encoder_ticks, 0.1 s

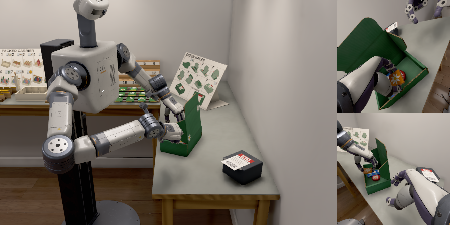R joints 44 57 -57 117 92 -44 10, 441 -85 945, -28 49 -82, 74 66 14, 43, tips 15 18 124, 24 76 125, 7 76 125, -10 40 67, -22 39 59. L joints 22 39 -42 140 22 -94 45, 400 123 900, 0 -1 -100, -96 27 0, 40, tips 15 -18 124, 24 -73 125, 6 -73 125, -10 -43 56, -22 -42 51. Torso joints 700. Base. Camera 823 -1222 1594, -29 87 -40, 95 31 0
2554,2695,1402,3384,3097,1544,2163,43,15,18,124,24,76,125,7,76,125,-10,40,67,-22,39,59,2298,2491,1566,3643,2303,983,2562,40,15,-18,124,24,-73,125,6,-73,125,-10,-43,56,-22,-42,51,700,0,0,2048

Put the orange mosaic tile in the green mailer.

2553,2695,1402,3385,3098,1545,2162,44,15,18,124,24,77,125,7,76,125,-10,40,66,-21,39,60,2340,2359,1484,3606,2191,873,2620,26,17,-42,118,23,-60,123,5,-61,121,-10,-43,56,-22,-42,51,700,0,0,2048
